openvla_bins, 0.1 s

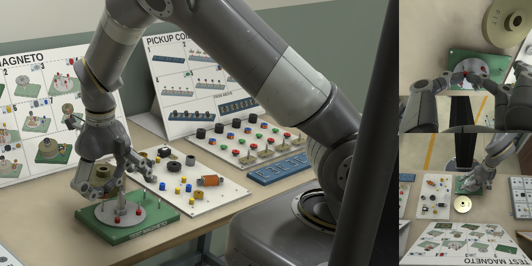R -206 128 1430, -3 87 49, 66 -35 67, 4, tips 0 -15 158, 30 108 169, 0 11 160, -30 108 169. Camera 778, 11 -91 -40

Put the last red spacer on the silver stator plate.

128 130 129 128 128 128 0 128 128 128 128 128 128 128 128 128 128 128 128
